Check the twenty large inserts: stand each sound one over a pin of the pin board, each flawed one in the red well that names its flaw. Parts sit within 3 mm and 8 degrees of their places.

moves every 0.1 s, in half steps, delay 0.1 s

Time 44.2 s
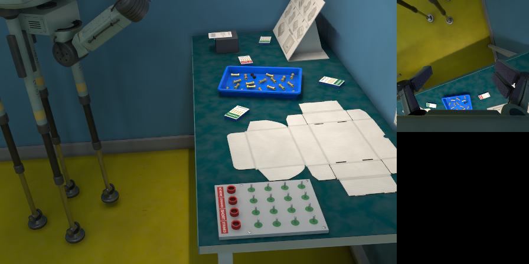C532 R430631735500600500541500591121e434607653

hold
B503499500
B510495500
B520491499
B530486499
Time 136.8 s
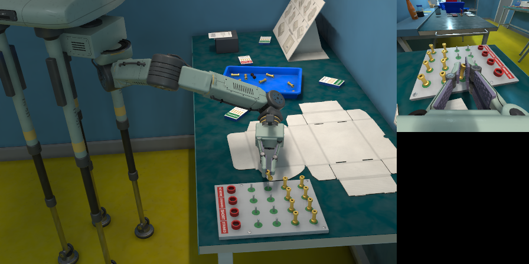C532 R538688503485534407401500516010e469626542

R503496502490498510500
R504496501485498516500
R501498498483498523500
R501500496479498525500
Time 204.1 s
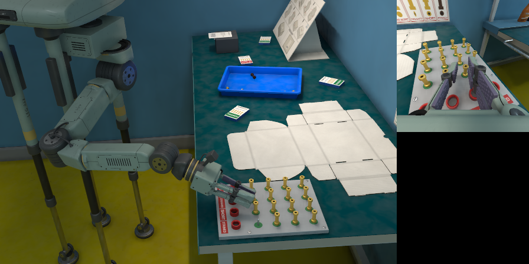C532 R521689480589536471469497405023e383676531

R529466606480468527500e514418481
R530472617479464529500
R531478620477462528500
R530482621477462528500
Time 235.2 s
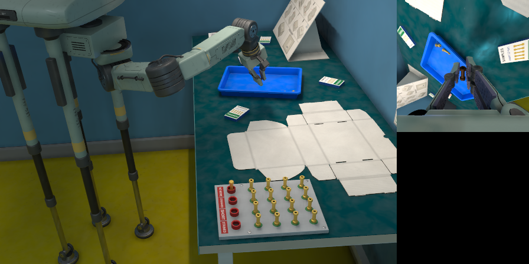C532 R547675623529589536419542460013e469629541

R487490373497490470500
R484492366494492468500e384552444
R483494368491492468500e391558456
R482496373490492470500
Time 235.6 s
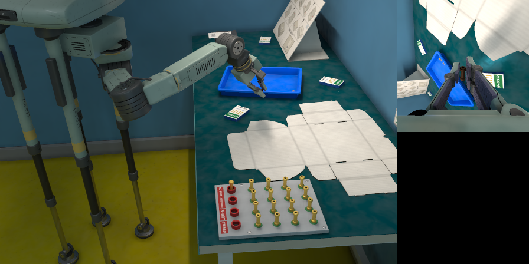C532 R544673596546581536434558453013e444638526

R481496374487494470500
R477498373484496468500
R476500375481496469500
R475500372478496469500
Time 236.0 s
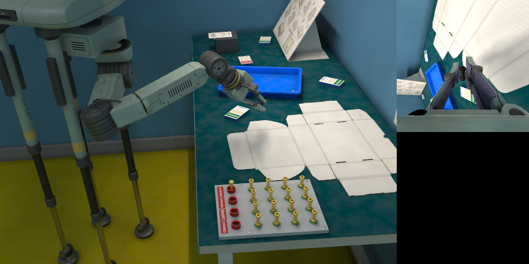C532 R539672569562572530450566444013e422651521

R474500374477498471500
R473502375476500472500
R470504373473500473500
R470506373470502473500
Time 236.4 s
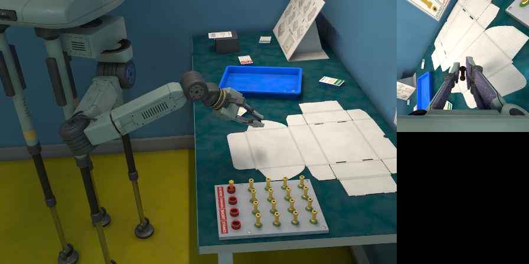C532 R534672542576561520466565432013e404662523

R467506376467502473500
R466508375465504477500
R464510377464506478500
R463510378463508480500
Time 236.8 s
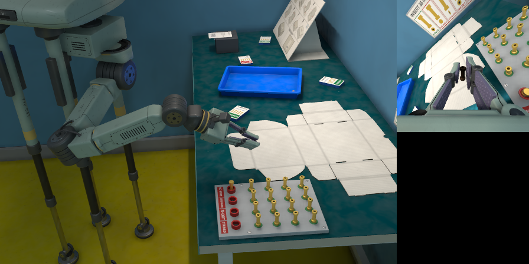C532 R527674515587549505475552418013e391674527

R462512380461508481500
R460514379459510482500
R461518381459510485500
R458522385458512486500
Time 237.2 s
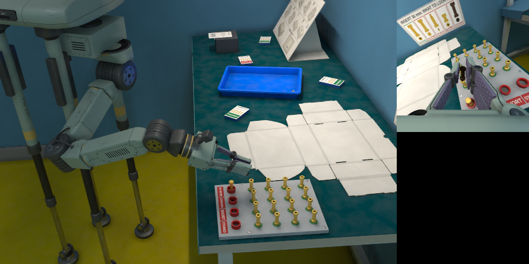C532 R519677490592536488476530408013e385684533

R463524398463512490500
R467526413466512492500
R474530431472510494500
R479532447478508496500
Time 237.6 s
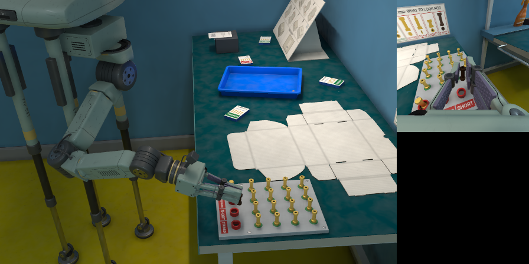C532 R511682470593525473470507405013e384693537

R488530469488506499500
R495526486496504499500
R498516496
hold
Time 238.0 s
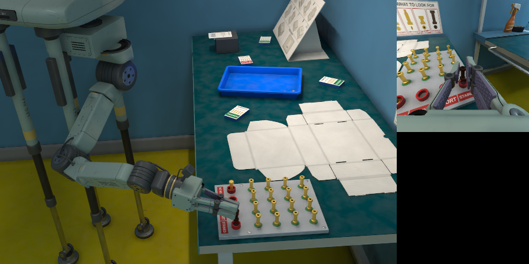C532 R509688464592521468467500406013e385698539

hold
hold
R503504500
R503510500
R502516501
